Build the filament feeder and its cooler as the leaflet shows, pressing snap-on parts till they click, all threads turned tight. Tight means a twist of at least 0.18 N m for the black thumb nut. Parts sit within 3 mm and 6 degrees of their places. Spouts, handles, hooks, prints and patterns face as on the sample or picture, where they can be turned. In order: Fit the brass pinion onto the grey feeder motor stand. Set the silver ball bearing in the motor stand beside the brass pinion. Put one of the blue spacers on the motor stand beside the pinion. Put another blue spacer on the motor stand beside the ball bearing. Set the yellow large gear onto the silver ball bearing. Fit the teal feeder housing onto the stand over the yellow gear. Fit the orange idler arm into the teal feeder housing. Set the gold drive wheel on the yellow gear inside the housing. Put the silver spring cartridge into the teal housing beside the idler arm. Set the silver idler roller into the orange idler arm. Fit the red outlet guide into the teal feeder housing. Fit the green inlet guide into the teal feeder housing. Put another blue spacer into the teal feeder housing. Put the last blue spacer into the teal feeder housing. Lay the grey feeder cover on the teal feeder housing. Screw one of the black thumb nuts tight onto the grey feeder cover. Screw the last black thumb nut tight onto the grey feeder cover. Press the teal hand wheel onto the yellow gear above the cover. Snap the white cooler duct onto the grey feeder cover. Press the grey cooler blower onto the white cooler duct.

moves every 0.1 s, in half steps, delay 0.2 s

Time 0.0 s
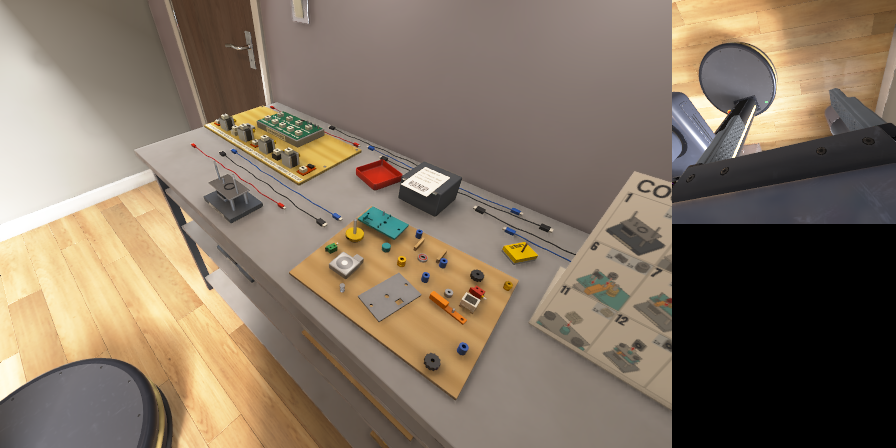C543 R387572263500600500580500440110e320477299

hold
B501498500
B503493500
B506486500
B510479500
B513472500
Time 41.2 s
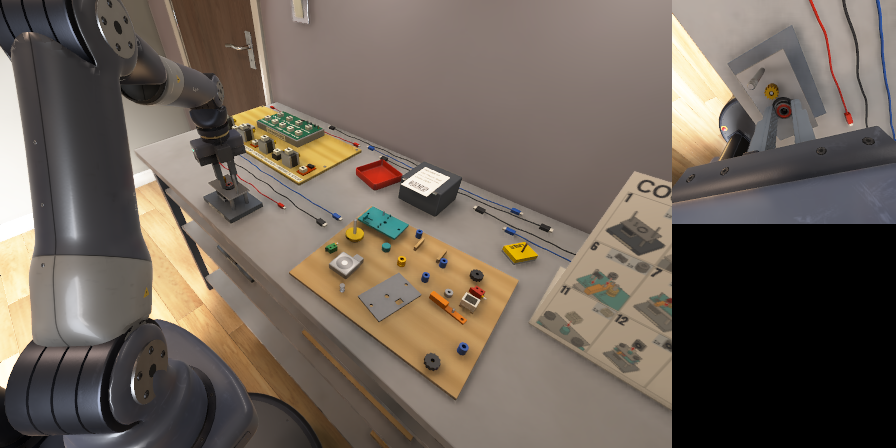C543 R434615410500600499582500557021e434514336

hold
R501506496503500507500
R500500498506500511500
R498498498
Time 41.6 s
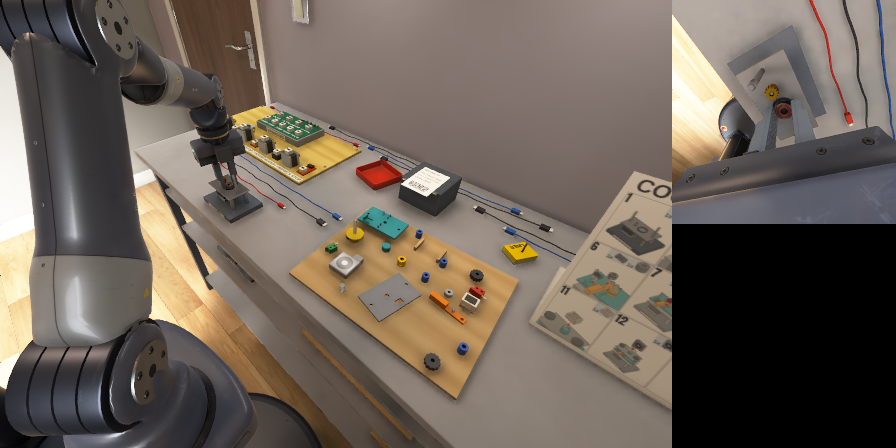C543 R434615410500600499582500557021e434515336

R498498498501500504500
R498498498500500502500
R500500498
R500504498
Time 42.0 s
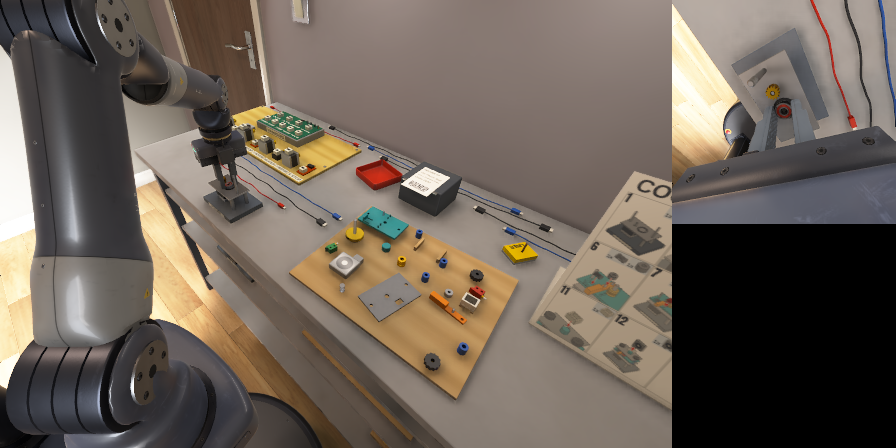C543 R434615410495600502582503557021e436514335

R502508498
R503510496
R503512496
hold
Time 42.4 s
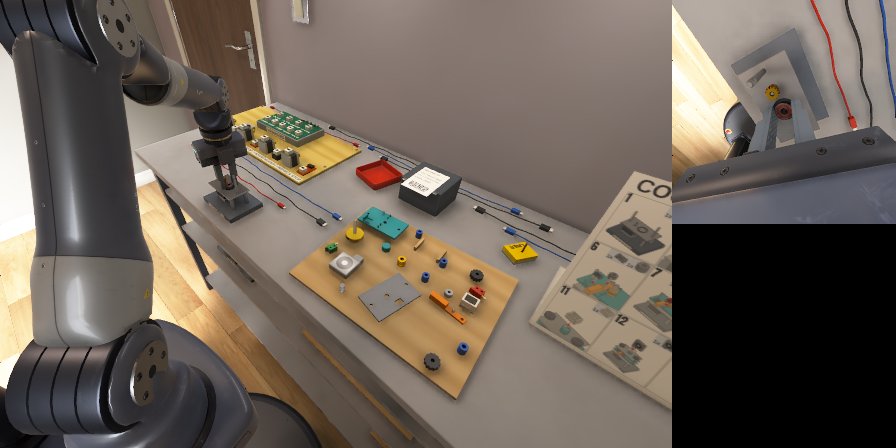C543 R434615410495600502582503557021e436514336

hold
R503518496
R503522496498500500500
R503524496
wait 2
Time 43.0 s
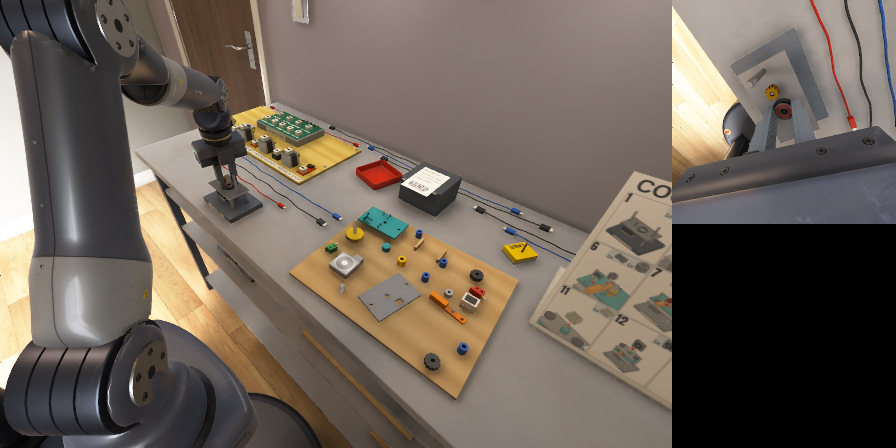C543 R434615410496600502582502557021e435514336

R503510496
R503500496498500502510
R503498496498500502506
hold
hold
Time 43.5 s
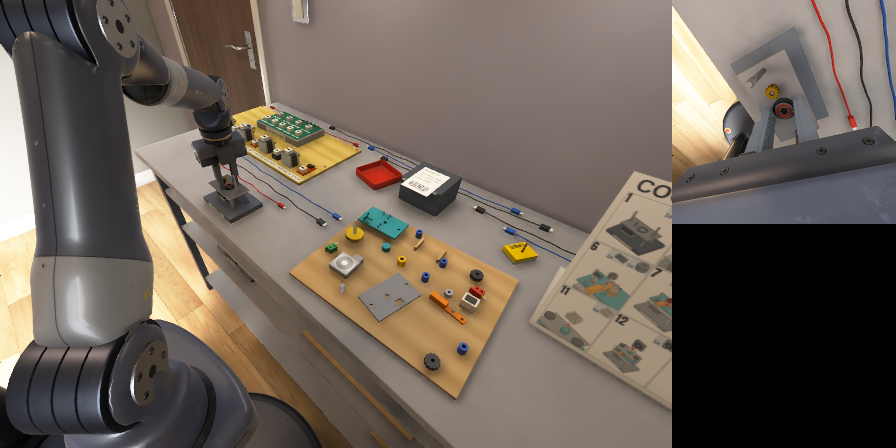C543 R434615410495600501582503557030e435514336

R500496498
R500486498
R500472498
R501444496
R505424495
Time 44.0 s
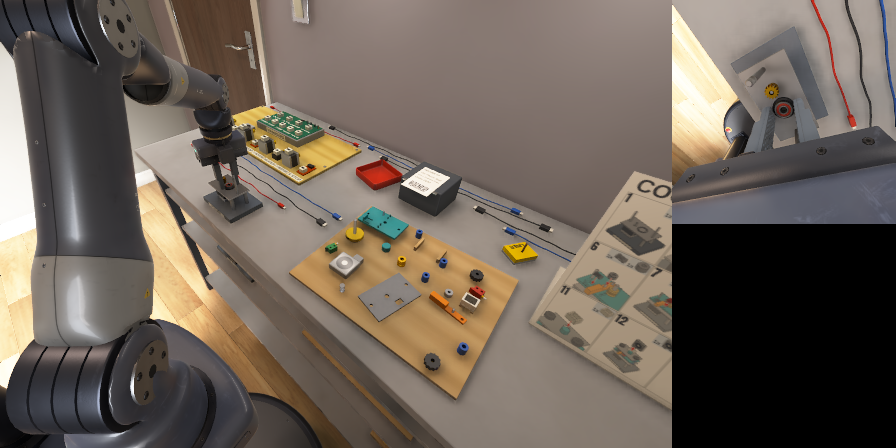C543 R434614410495600501582504557027e436514335

R530430490
R559454481
R582478475500502498500
R595500471
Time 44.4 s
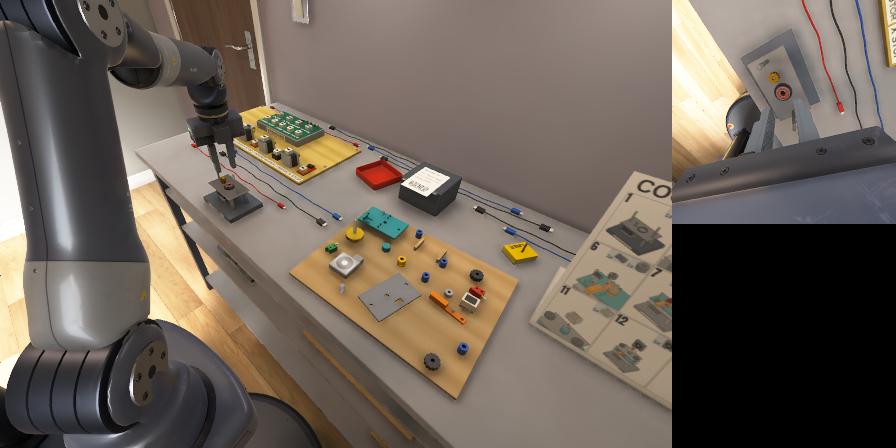C543 R437601409495600501582504557027e437510330

R601512470
R604516469
R602518468
R602518468498500498500
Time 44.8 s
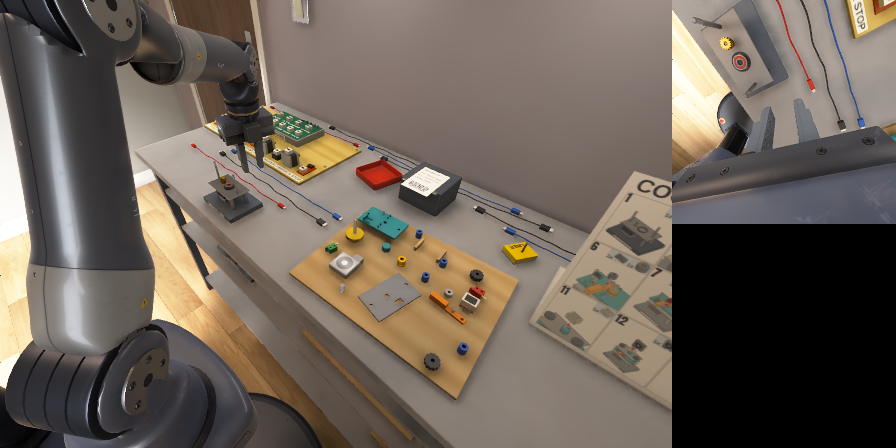C543 R456599403496600501583503556027e444508326

R602520468
R601520470500502498500
R601520470500502498500
R601518470
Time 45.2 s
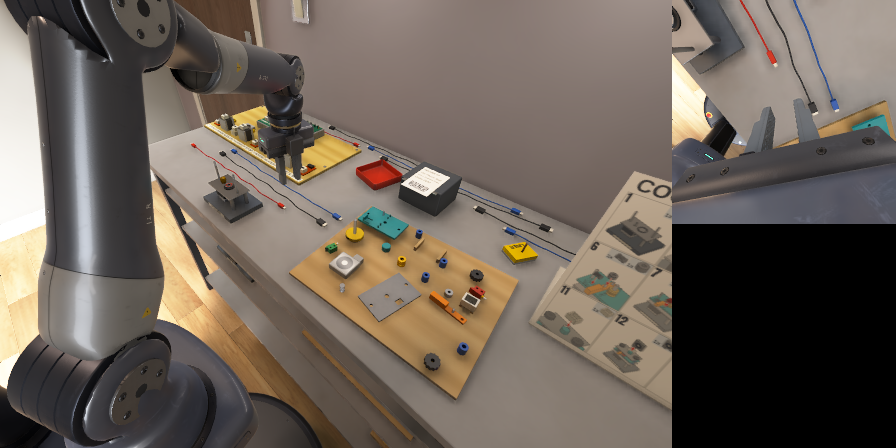C543 R479604396496600500583503556027e452509325

R599520470
R600520468500500498500
R599520470499500496500
R599522470
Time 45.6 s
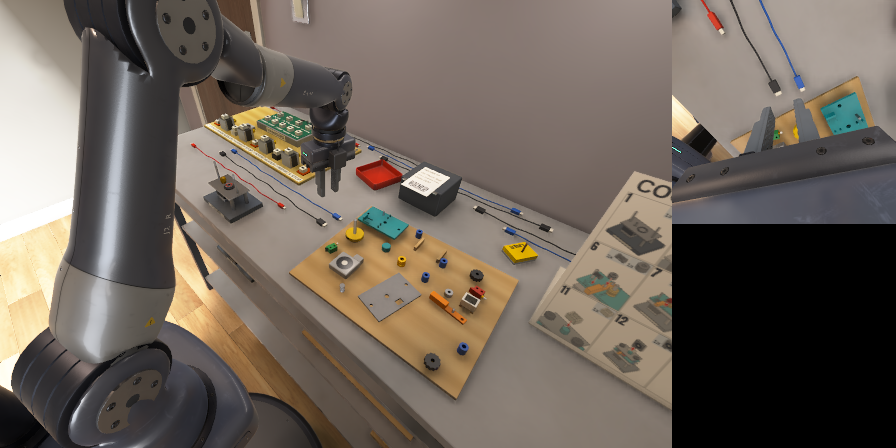C543 R501608390496600500583503556027e462512325

R599522470
R602522468500502498500
R599522470
R595520471
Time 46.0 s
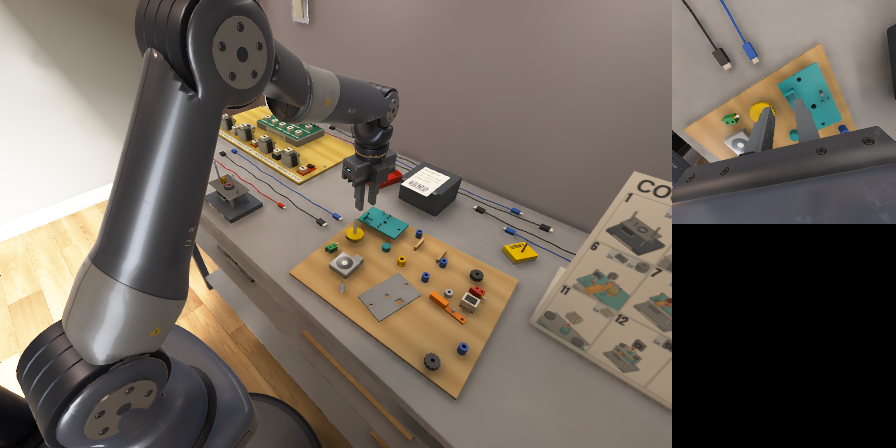C543 R523613383498600500583502556027e474517326

R584518473
R567514478500500498500
R550510483
R537508489
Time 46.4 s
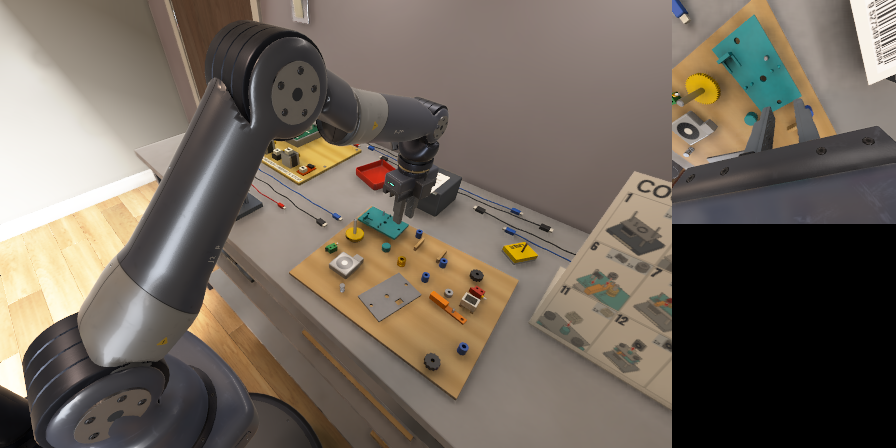C543 R544618377498600500583502555027e486526326

R520504494
R505500497
hold
hold
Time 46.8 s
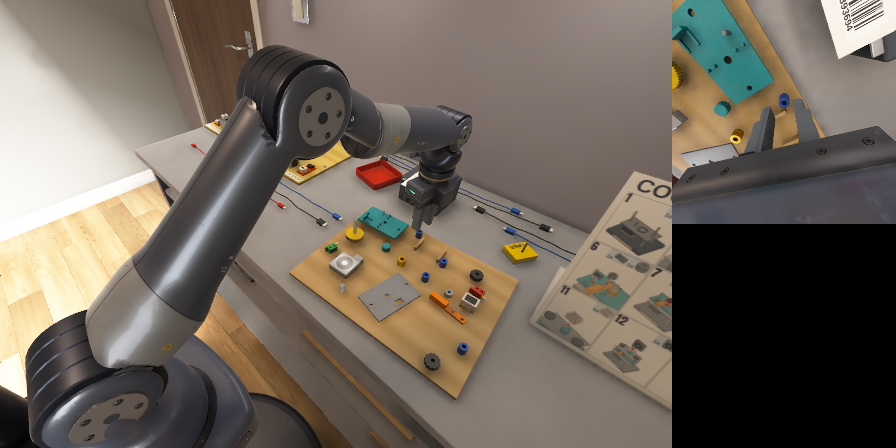C543 R552620374498600500583501555027e491530326

hold
hold
hold
R496498499
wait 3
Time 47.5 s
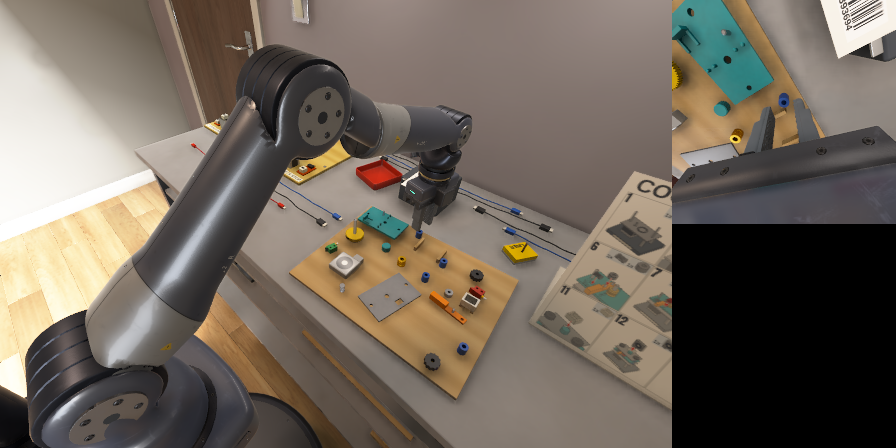C543 R552620374499600500583501555027e491530326

R500516498
R500530498
R500532498498500500500
R498524500
R498514500
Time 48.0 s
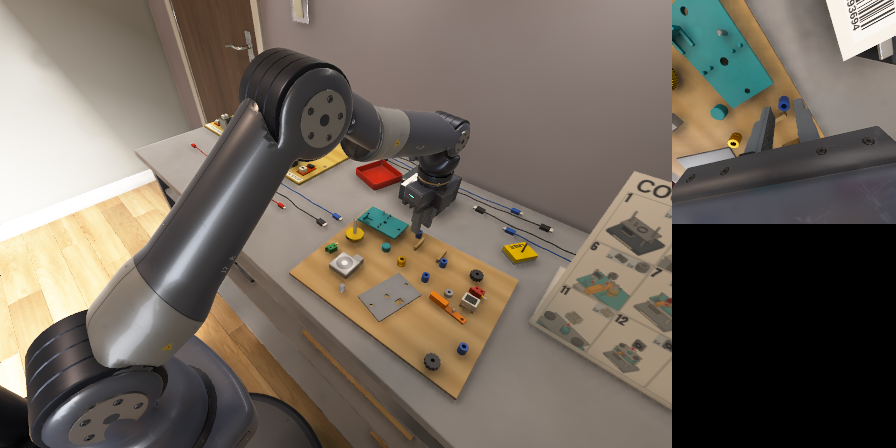C543 R552623375499600500583501555027e491531326

hold
hold
hold
R498498498500500498482
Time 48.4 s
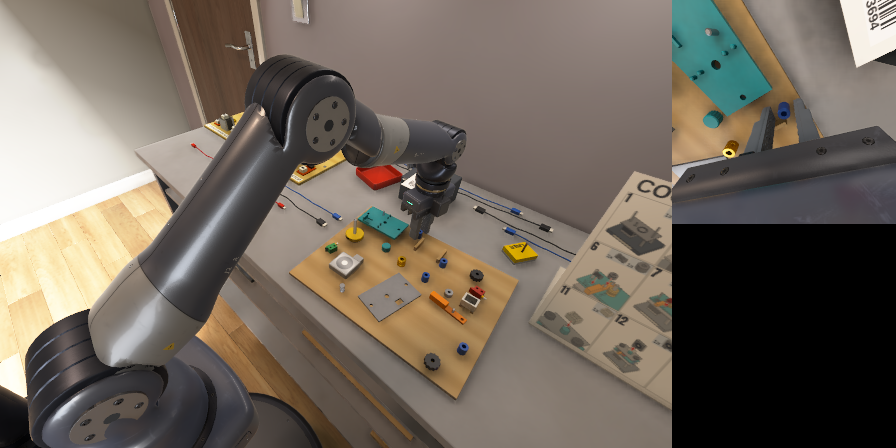C543 R552627375499600499583501555027e492533327

R498498498
hold
hold
hold
hold
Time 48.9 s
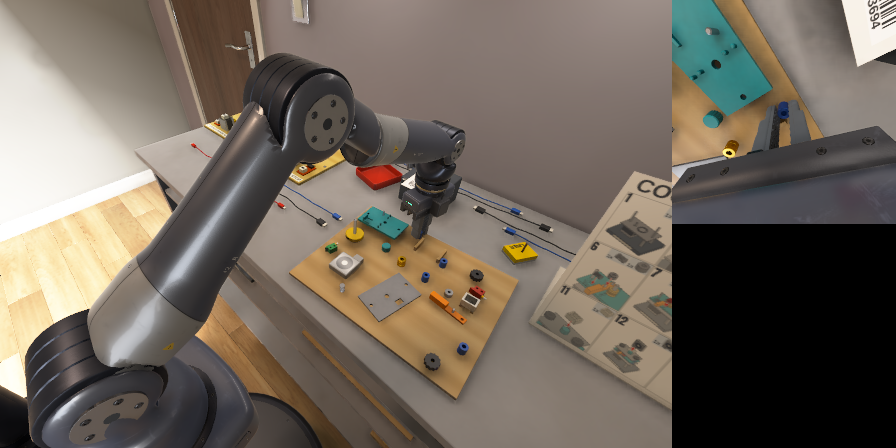C543 R552627374500600499584501555014e492532327

R500492500
R500480500
R485464501
R464450509
R439448519
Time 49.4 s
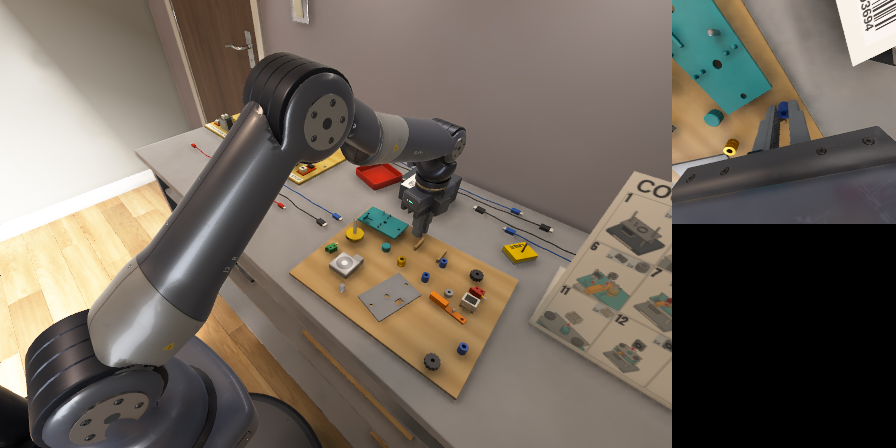C543 R552625375500600499583501555014e492532327

R418456525
R405464531
R400470532
R398472532
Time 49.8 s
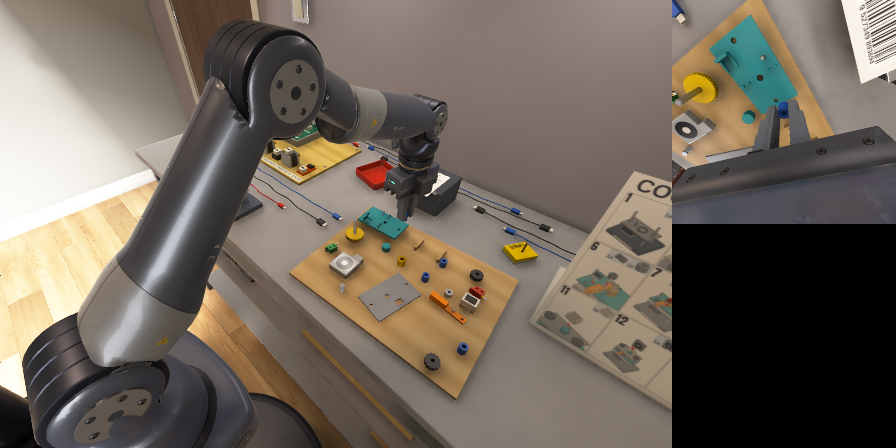C543 R540615379500600499583500555014e482523326

R401474530
R400476532
R398478534502498502500
R398478532
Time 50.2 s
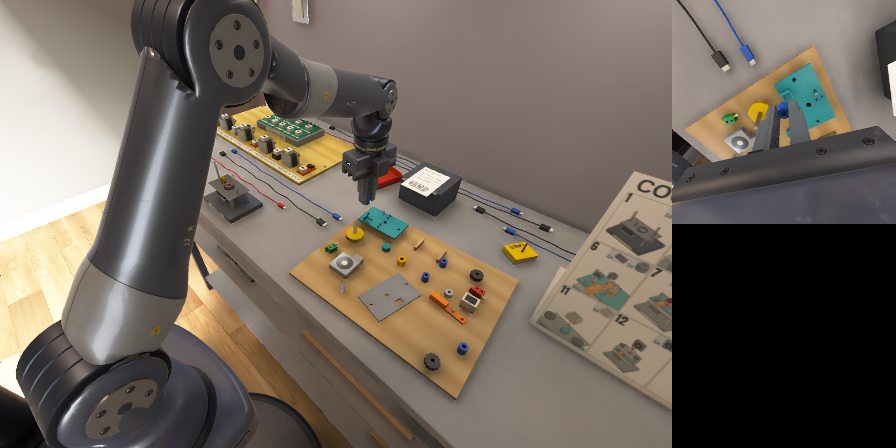C543 R518609386501600499584500555014e470516326

R398478532
R398480532
R400480532
R400480532
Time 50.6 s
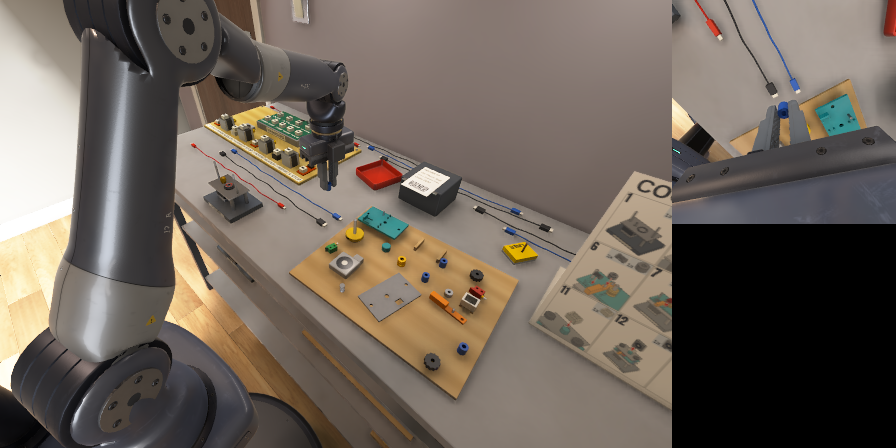C543 R496604394500600500583500556014e459511326

R398480532
R400482532
R400482532
R398482534500498500500
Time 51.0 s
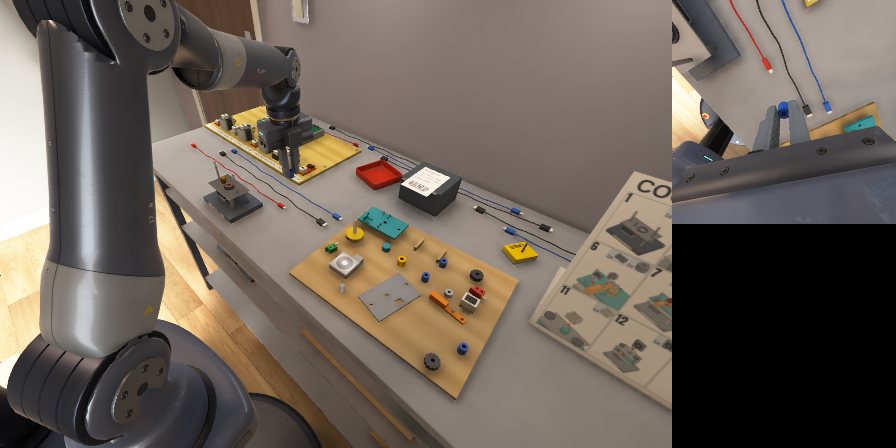C543 R474600402500600499583500556014e450510327

R400484532
R400488532
R400490532
R403494530
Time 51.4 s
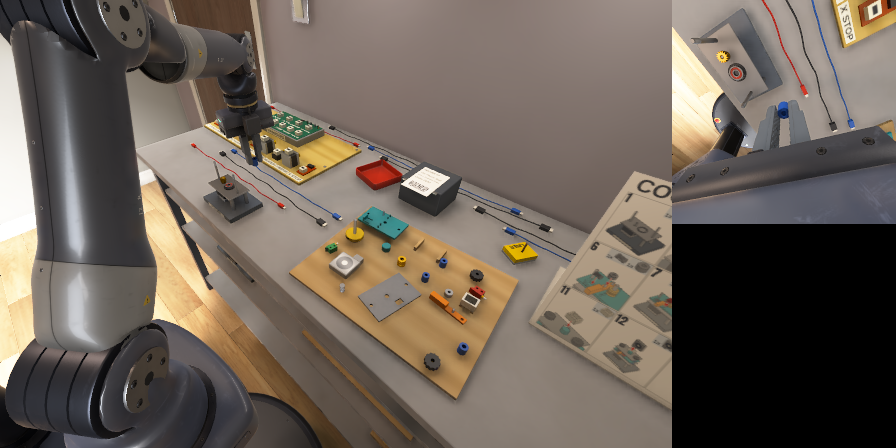C543 R451597410501600499583500556014e441511331

R411500528
R433506520
R466510510
R487510504
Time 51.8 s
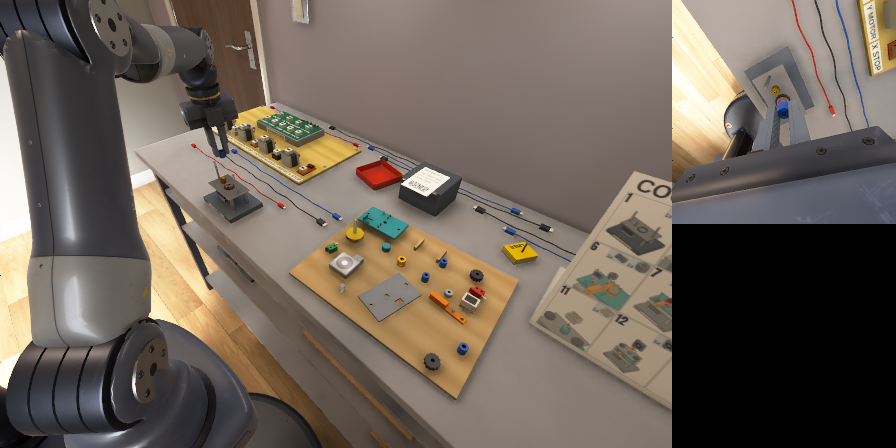C543 R430596417501600499583500556014e433514336

hold
hold
R500498498
hold
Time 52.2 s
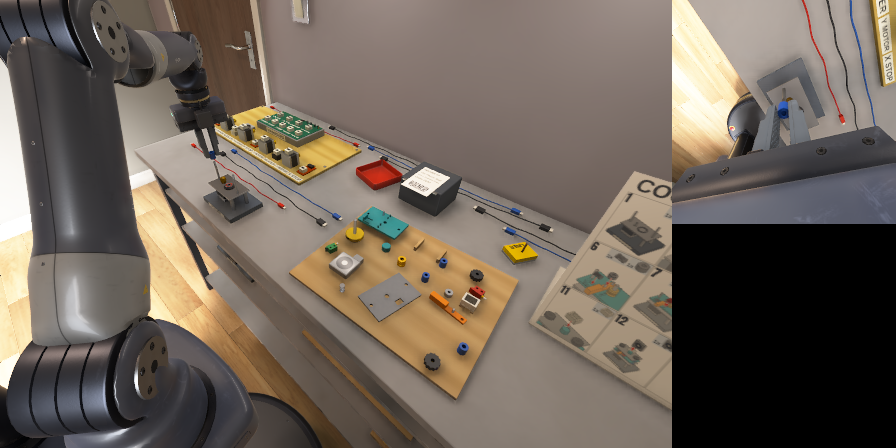C543 R425598419500600499583500556014e431516338

hold
hold
R503498496
hold
R503498496
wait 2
R500506498
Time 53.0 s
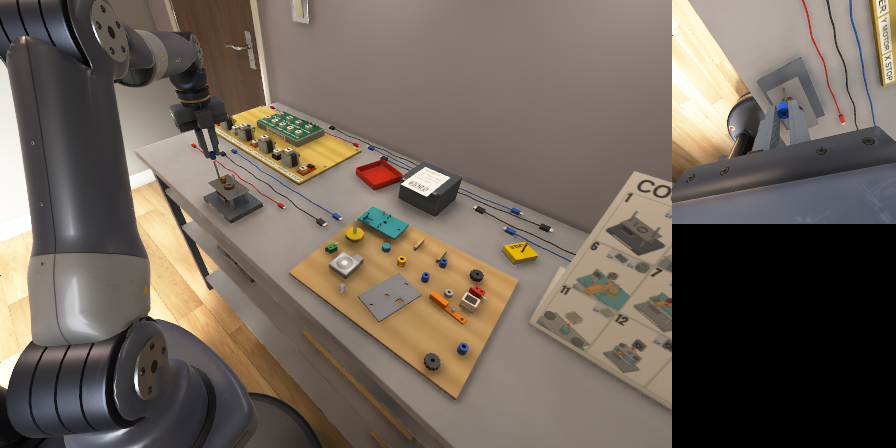C543 R425598419500600499583500556014e431516338

R500514500
R500518500498500500500
R500520498
R501530496
R501540496
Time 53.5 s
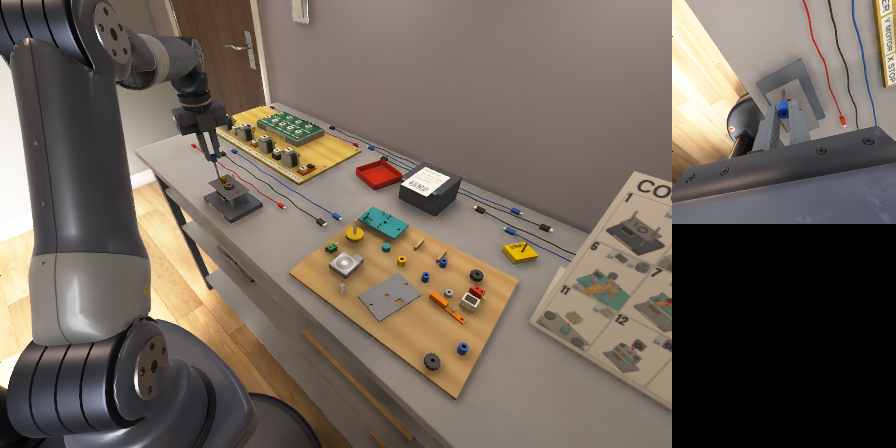C543 R425601419500600499583500556014e431517339

R500544498
R500544498
R500532498
R500518498
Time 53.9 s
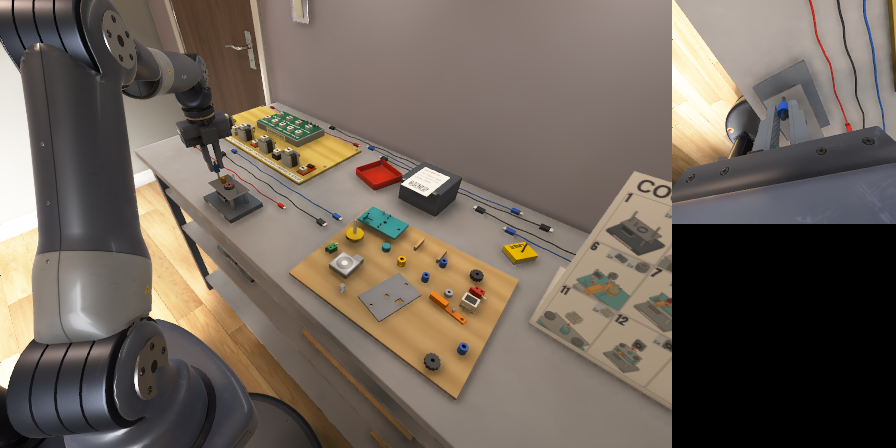C543 R425609419500600498583501556014e430519341

R500508498
hold
hold
R500500498500500502510
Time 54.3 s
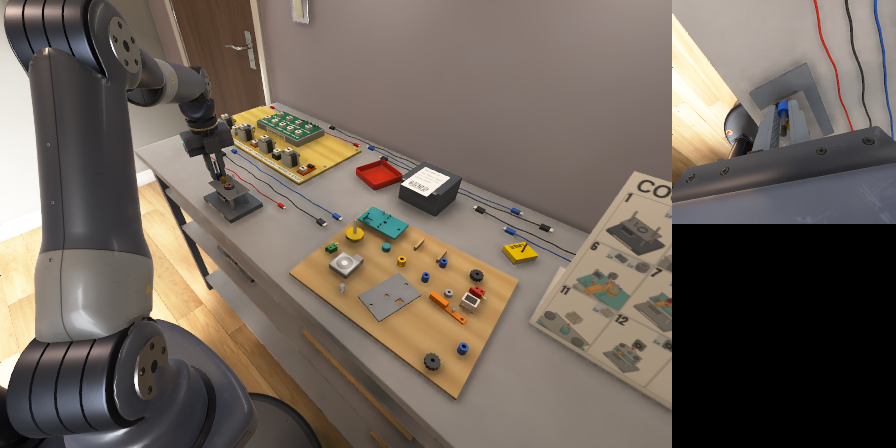C543 R425614419500600498583500556014e430520343

R500500498500500502506
hold
hold
R503492496
R503480496
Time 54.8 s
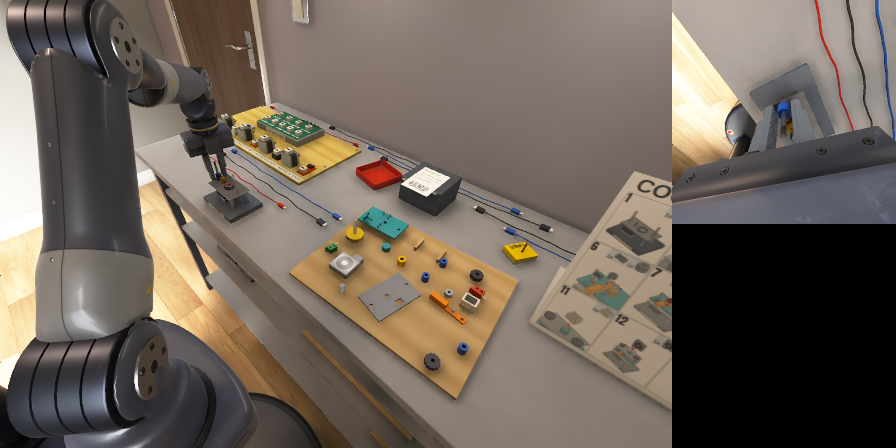C543 R425614419500600498583501556020e430520343

R500458498
R500430498
R512418490
R533424478500498500500
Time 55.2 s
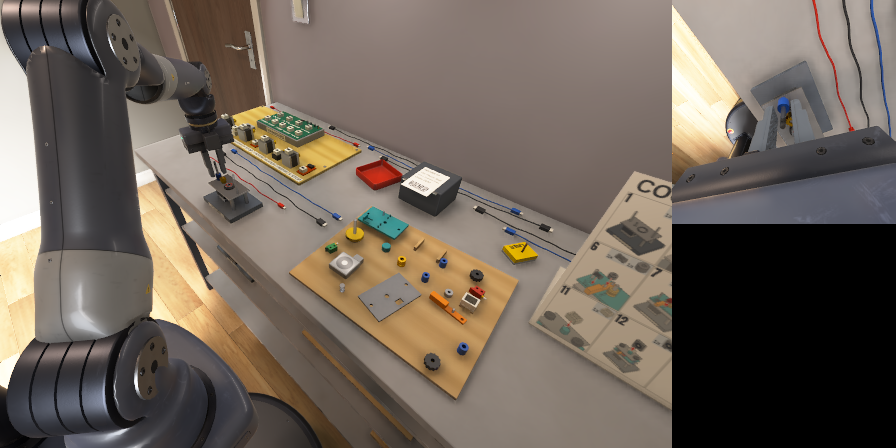C543 R425610419500600498583501556020e431519342

R558448464
R578478452500498500500
R588498445500496500505
R592506442
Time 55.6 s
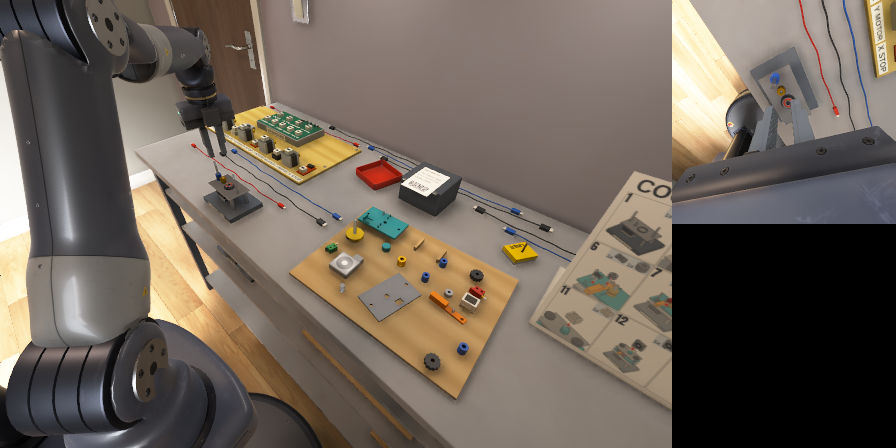C543 R432595415500600498582501557020e434513334

R592508442500496498500
R592510442
R592512442500498500500
R592512444500496500500
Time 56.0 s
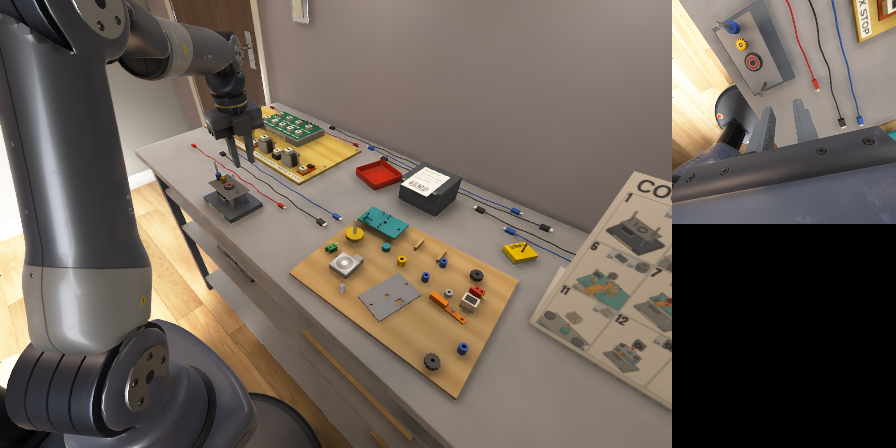C543 R452596403500600499580501559025e441507325

R592514444500496500500
R590514444
R590514442500498498500
R592514444500496498500
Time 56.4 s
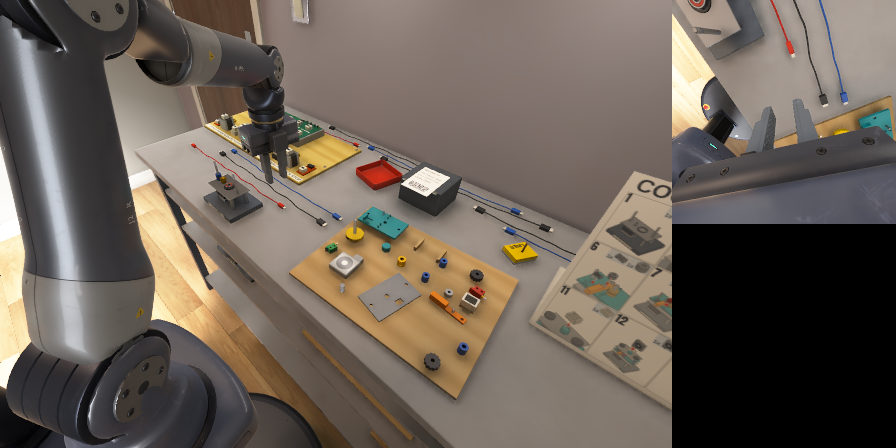C543 R472599390499600499579501561025e447504318

R592516444500496500500
R590518444500496500500
R590516444
R590516444500498498500
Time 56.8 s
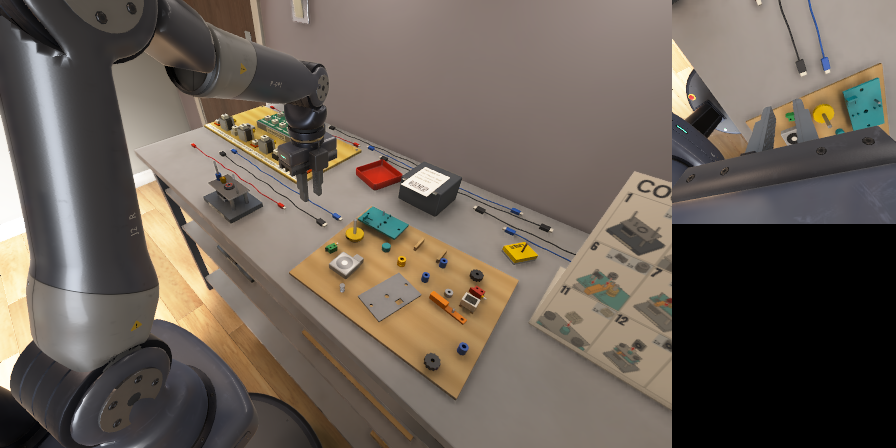C543 R492602378499600500577501563025e454504313

R590518444498496498500
R590520444498496500500
R592520444500496500500
R590522444
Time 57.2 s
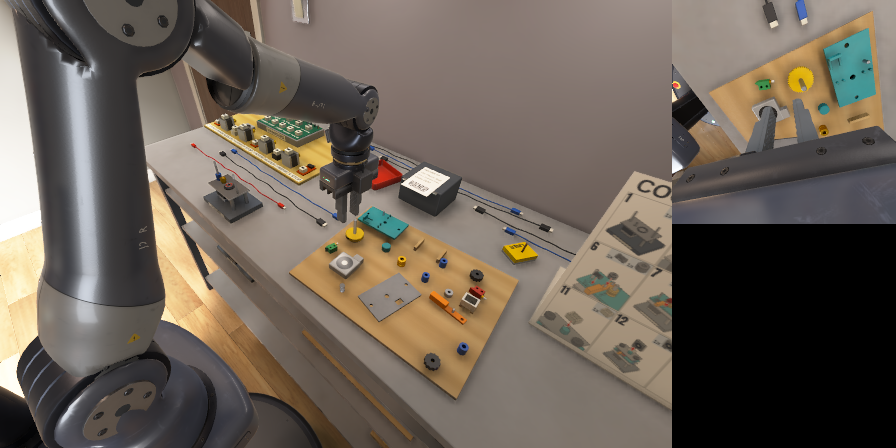C543 R511606365499600499576501565025e462505311

R588522445500498498500
R588524445500496498500
R583528447
R574532455500498500500
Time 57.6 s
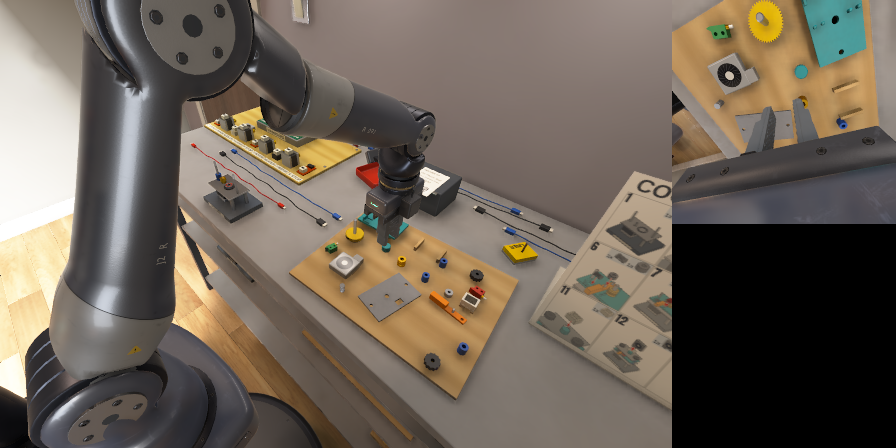C543 R531611353499600500574501567025e473509310

R555530466
R530522479
R512512492
R502504498
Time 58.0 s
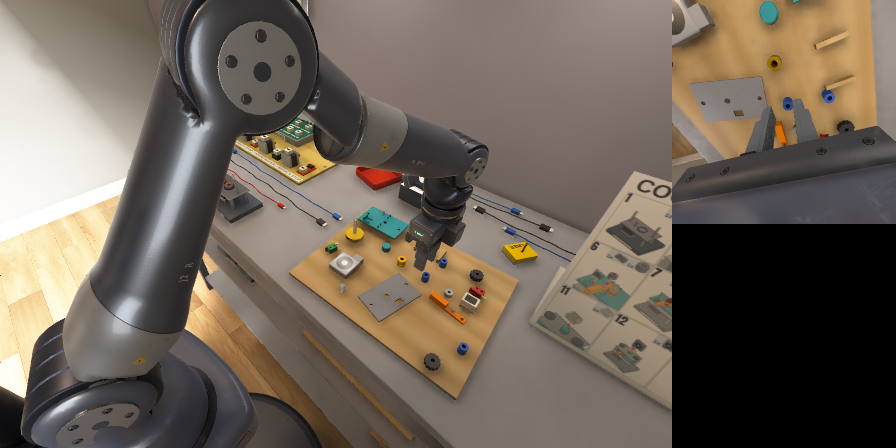C543 R547618343498600500573501568025e484515308

hold
hold
hold
hold
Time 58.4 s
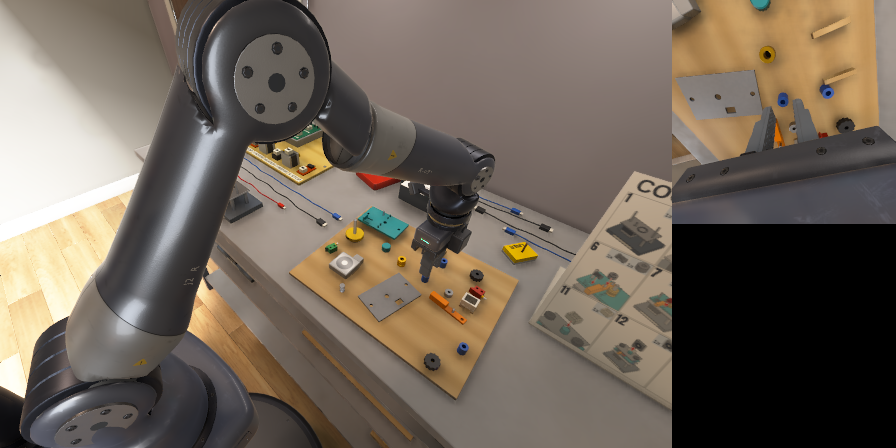C543 R549620342499600500573501568025e486516309

hold
R498498500
R496498499
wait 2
R500500500
R500502500
R500514500500498500500
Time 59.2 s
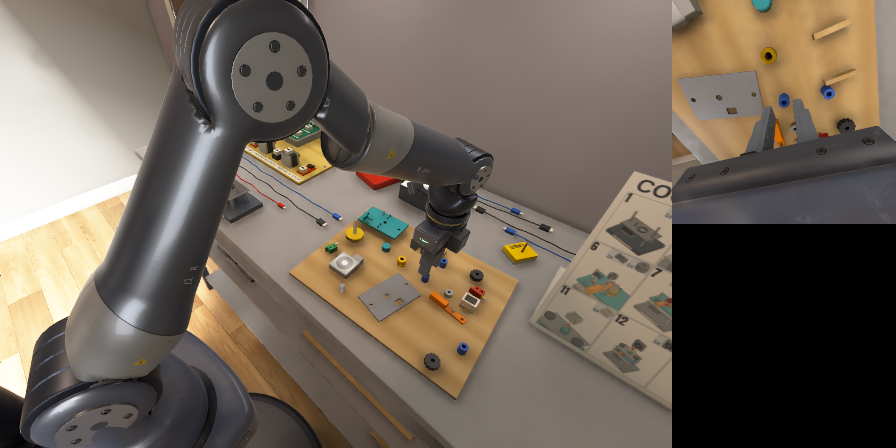C543 R548620342499600500573501568025e486516309

R498528498
R498532498
R498526498
R498514500
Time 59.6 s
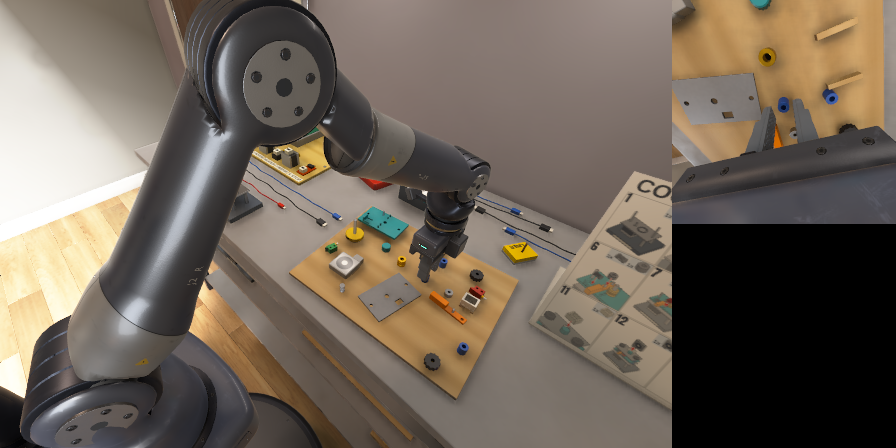C543 R548624342499600500572501569025e487517309

hold
hold
hold
R500498498500500500484
hold
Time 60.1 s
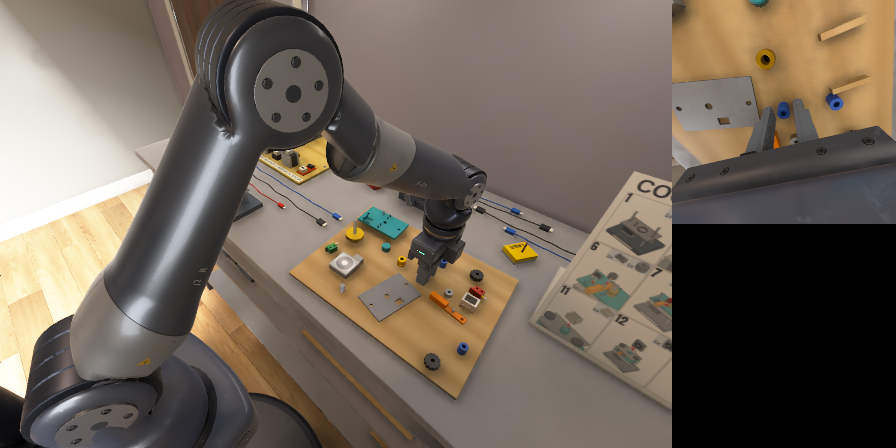C543 R548627342499600500572501569025e488518310

hold
hold
R498494500
R498482500
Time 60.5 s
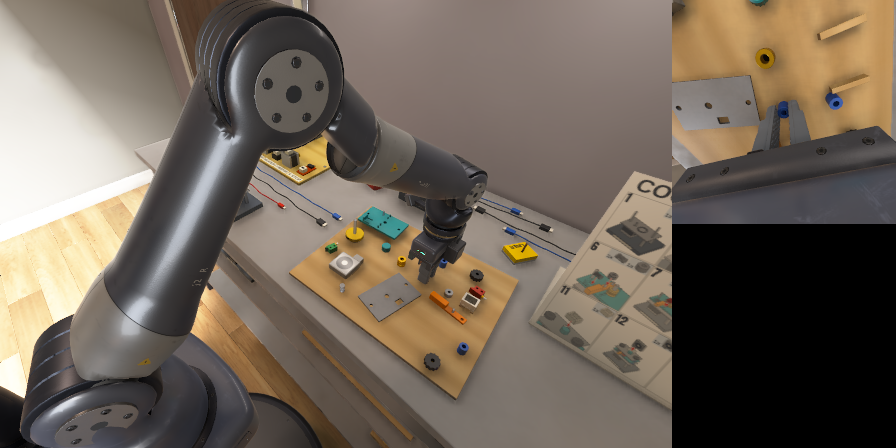C543 R549627342499600500572501569014e488519310

R482468507
R457456522
R434454536
R418458544
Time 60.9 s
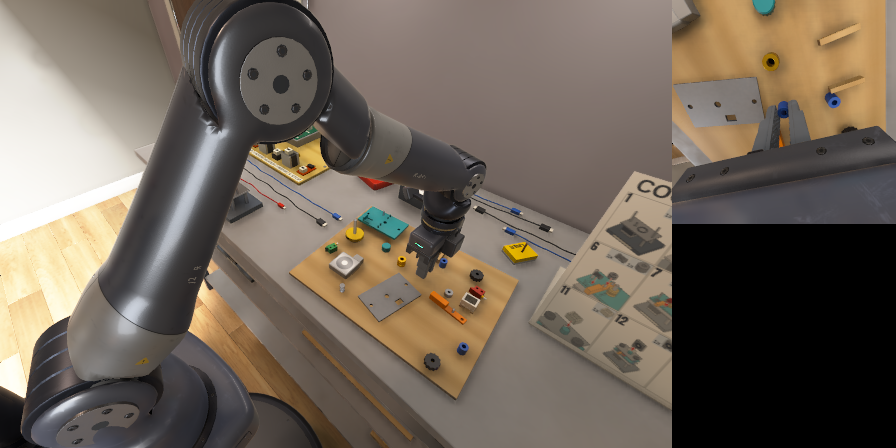C543 R546622344499600500572501569014e486517310

R412464546500500500500
R407468548
R409472548
R409472550500498500500
